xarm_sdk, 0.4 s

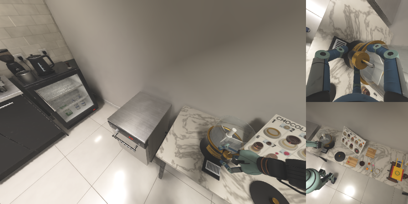R 404 40 187, 28 51 -81, 96 -8 28, 54, tips 0 -34 146, 32 17 147, -30 17 147. Base. Camera 44 253 744, 63 38 -68, 52 -86 0
arm.set_servo_cartesian([404.3, 40.3, 187.0, 160.7, -30.7, 95.3])
arm.set_gripper_position(320)
arm.move_thumb(0.0, -33.6, 146.5)
arm.move_index(32.5, 17.2, 146.9)
arm.move_middle(-29.6, 16.7, 146.5)
base.move(0.0, 0.0, 0.0)

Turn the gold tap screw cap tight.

arm.set_servo_cartesian([406.0, 40.8, 187.4, 160.5, -30.5, 95.7])
arm.set_gripper_position(310)
arm.move_thumb(0.0, -34.3, 146.3)
arm.move_index(30.4, 17.0, 146.9)
arm.move_middle(-29.4, 16.8, 146.6)
